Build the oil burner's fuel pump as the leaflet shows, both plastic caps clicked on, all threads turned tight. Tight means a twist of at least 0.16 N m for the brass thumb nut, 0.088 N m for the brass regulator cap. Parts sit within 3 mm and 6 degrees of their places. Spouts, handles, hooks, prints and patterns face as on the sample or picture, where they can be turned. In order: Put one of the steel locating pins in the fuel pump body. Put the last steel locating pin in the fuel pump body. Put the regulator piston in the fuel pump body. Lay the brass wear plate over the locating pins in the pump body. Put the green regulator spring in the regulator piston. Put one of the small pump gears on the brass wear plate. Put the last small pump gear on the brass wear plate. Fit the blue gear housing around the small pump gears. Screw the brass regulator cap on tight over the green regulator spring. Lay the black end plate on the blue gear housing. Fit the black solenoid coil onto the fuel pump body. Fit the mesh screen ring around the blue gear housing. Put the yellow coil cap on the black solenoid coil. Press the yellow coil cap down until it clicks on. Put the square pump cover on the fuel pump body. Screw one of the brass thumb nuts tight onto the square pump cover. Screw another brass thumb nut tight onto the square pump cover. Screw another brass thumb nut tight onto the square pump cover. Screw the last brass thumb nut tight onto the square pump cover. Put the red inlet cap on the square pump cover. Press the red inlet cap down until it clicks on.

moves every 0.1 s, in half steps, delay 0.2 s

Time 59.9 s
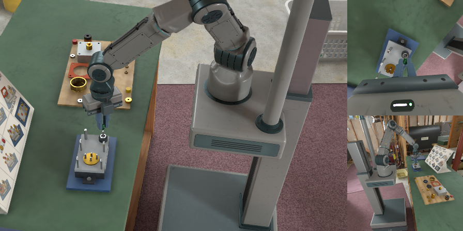C543 R464797545500600500586500550010e530681546

R501534502
R501534502
R500528500
R500516500
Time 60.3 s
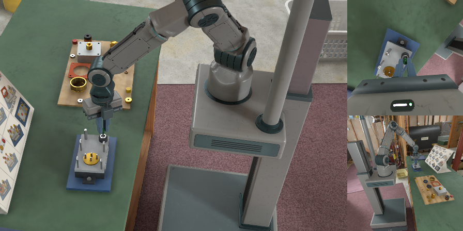C543 R464802546500600501586500550010e528682545

hold
hold
hold
R500502500500500500506
hold
